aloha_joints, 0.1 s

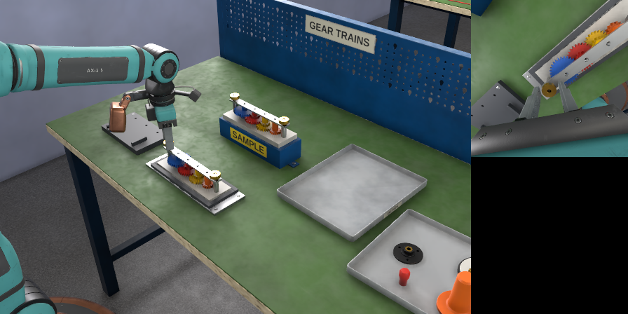R joints 20 -8 116 0 71 -150, 532 -168 82, 1 0 -100, -77 -64 -1, 35. Camera -459 -861 834, 74 37 -56, 42 -91 -5
[0.345, -0.141, 2.028, 0.004, 1.244, -2.610, 0.32]

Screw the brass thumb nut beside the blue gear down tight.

[0.345, -0.137, 2.024, 0.003, 1.254, -2.548, 0.00]
